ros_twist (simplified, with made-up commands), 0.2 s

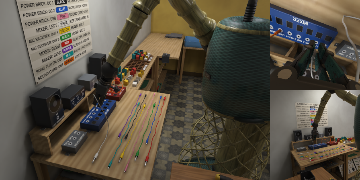R 789 -102 158, 31 -18 -93, 38 92 -5, 12. Base. Camera 741 909 762, -14 -87 -46, -99 15 2

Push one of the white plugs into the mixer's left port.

twist: {linear: {x: 0.097, y: -0.029, z: -0.086}, angular: {x: 0.07, y: -0.09, z: -0.14}}
gripper: {position: 0.000}
cmd_vel: {linear: {x: 0.000, y: 0.000}, angular: {z: 0.00}}
